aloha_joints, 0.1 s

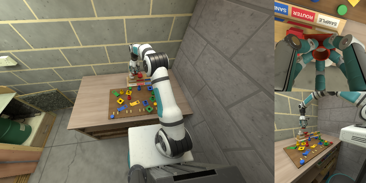R joints -10 50 63 0 66 -42, 734 117 221, 0 0 -100, 62 78 0, 25, tips 0 -19 146, 20 -6 146, 13 17 146, -12 17 146, -18 -5 146. Torso joints 760. Base. Head -7 54. Camera 16 179 876, 58 -7 -81, -12 -99 0
[-0.169, 0.880, 1.106, 0.003, 1.156, -0.734, 0.16, 0.000, -0.019, 0.146, 0.020, -0.006, 0.146, 0.013, 0.017, 0.146, -0.012, 0.017, 0.146, -0.018, -0.005, 0.146, 0.760, 0.000, 0.000, 0.000, -0.120, 0.948]

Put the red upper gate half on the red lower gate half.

[-0.107, 0.999, 0.925, 0.002, 1.220, -0.656, 0.06, 0.000, 0.006, 0.129, -0.015, 0.003, 0.119, -0.009, -0.013, 0.120, 0.010, -0.011, 0.121, 0.015, 0.005, 0.120, 0.760, 0.000, 0.000, 0.000, -0.120, 0.948]
